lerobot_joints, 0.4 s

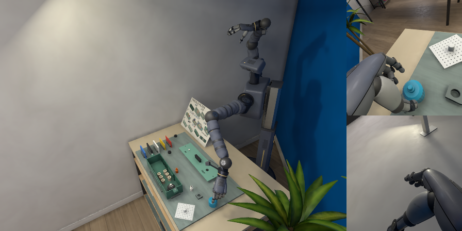R joints 163 12 -54 73 88 -104 36, 222 8 826, 68 7 -73, 59 54 60, 96, tips 15 -12 123, 21 106 124, 4 106 125, -13 107 122, -28 104 102. L joints 111 63 107 78 -62 -38 -54, 55 854 96, 25 9 -96, 31 -95 0, 44, tips 15 -6 125, 15 -87 126, 6 -43 74, -10 -40 66, -21 -39 59. Torso joints 694. Base. Camera -243 1629 1219, 47 -70 -53, -86 -51 -10
{"right_j1.pos": 163.0, "right_j2.pos": 12.5, "right_j3.pos": -53.6, "right_j4.pos": 73.2, "right_j5.pos": 87.7, "right_j6.pos": -103.7, "right_j7.pos": 35.7, "right_grip.pos": 100, "right_thumb_x.pos": 14.9, "right_thumb_y.pos": -12.0, "right_thumb_z.pos": 123.1, "right_index_x.pos": 21.1, "right_index_y.pos": 105.6, "right_index_z.pos": 124.2, "right_middle_x.pos": 3.9, "right_middle_y.pos": 106.3, "right_middle_z.pos": 125.3, "right_ring_x.pos": -12.5, "right_ring_y.pos": 106.7, "right_ring_z.pos": 121.6, "right_little_x.pos": -28.1, "right_little_y.pos": 104.4, "right_little_z.pos": 102.2, "left_j1.pos": 110.8, "left_j2.pos": 62.8, "left_j3.pos": 106.7, "left_j4.pos": 77.9, "left_j5.pos": -61.8, "left_j6.pos": -37.8, "left_j7.pos": -53.5, "left_grip.pos": 46, "left_thumb_x.pos": 15.0, "left_thumb_y.pos": -6.0, "left_thumb_z.pos": 124.5, "left_index_x.pos": 15.0, "left_index_y.pos": -87.3, "left_index_z.pos": 125.6, "left_middle_x.pos": 6.5, "left_middle_y.pos": -43.4, "left_middle_z.pos": 74.3, "left_ring_x.pos": -9.9, "left_ring_y.pos": -40.0, "left_ring_z.pos": 65.8, "left_little_x.pos": -21.1, "left_little_y.pos": -39.2, "left_little_z.pos": 59.2, "t1.pos": 694.2, "forward.pos": 0.0, "left.pos": 0.0, "turn_left.pos": 0.0}

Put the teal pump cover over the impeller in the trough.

{"right_j1.pos": 163.0, "right_j2.pos": 12.5, "right_j3.pos": -53.6, "right_j4.pos": 73.2, "right_j5.pos": 87.7, "right_j6.pos": -103.7, "right_j7.pos": 35.7, "right_grip.pos": 100, "right_thumb_x.pos": 14.9, "right_thumb_y.pos": -12.0, "right_thumb_z.pos": 123.1, "right_index_x.pos": 21.1, "right_index_y.pos": 105.6, "right_index_z.pos": 124.3, "right_middle_x.pos": 3.9, "right_middle_y.pos": 106.3, "right_middle_z.pos": 125.3, "right_ring_x.pos": -12.6, "right_ring_y.pos": 106.7, "right_ring_z.pos": 121.6, "right_little_x.pos": -28.2, "right_little_y.pos": 104.3, "right_little_z.pos": 102.2, "left_j1.pos": 109.5, "left_j2.pos": 64.7, "left_j3.pos": 111.0, "left_j4.pos": 76.1, "left_j5.pos": -61.1, "left_j6.pos": -35.1, "left_j7.pos": -55.8, "left_grip.pos": 46, "left_thumb_x.pos": 15.0, "left_thumb_y.pos": -6.1, "left_thumb_z.pos": 124.5, "left_index_x.pos": 15.4, "left_index_y.pos": -87.0, "left_index_z.pos": 125.5, "left_middle_x.pos": 6.5, "left_middle_y.pos": -43.4, "left_middle_z.pos": 74.4, "left_ring_x.pos": -9.9, "left_ring_y.pos": -40.3, "left_ring_z.pos": 65.0, "left_little_x.pos": -21.3, "left_little_y.pos": -39.8, "left_little_z.pos": 58.6, "t1.pos": 694.2, "forward.pos": 0.0, "left.pos": 0.0, "turn_left.pos": 0.0}
